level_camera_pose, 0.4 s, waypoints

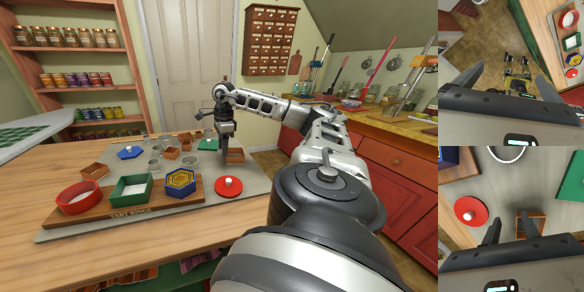R 15 291 486, 0 100 -1, -22 1 97, 43. L -367 -70 -70, 0 100 0, 51 0 86, 110. Base. Head -59 30. Camera 386, 0 49 87, 100 0 0
R504573372500600499478501597043 L408482233500600500551500586110 B500500500 E500500

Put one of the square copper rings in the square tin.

R517577385500600498498502600043
